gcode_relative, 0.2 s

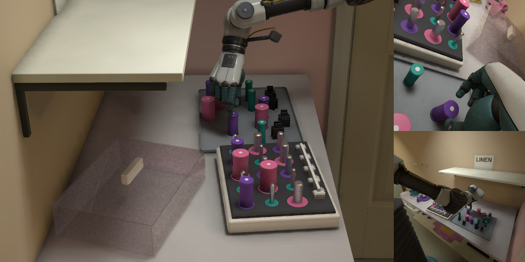R 390 -536 82, 0 0 -100, 78 62 0, 22, tips 15 21 124, 15 72 126, 6 43 74, -10 41 66, -21 39 60. Base. Camera 1256 706 826, -46 -75 -47, -85 53 -3

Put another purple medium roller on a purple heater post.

G91 G1 X0.0 Y0.2 Z-14.2 A-0.2 B0.0 C0.0 S9.7
M100 (thumb) -0.1 7.5 0.0
M100 (index) 0.0 -2.5 0.0
